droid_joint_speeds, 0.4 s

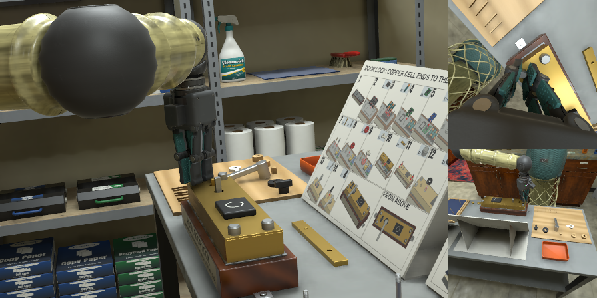R joints 91 44 88 124 -90 -89 39, 591 -89 102, 0 0 -100, 66 -75 0, 13. Torso joints 637. Camera 510 -1206 381, 12 97 -21, 99 -14 -8

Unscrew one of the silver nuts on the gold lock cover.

[-0.02, 0.00, 0.00, 0.00, -0.02, 0.00, -1.91, 1.00, 0.012]
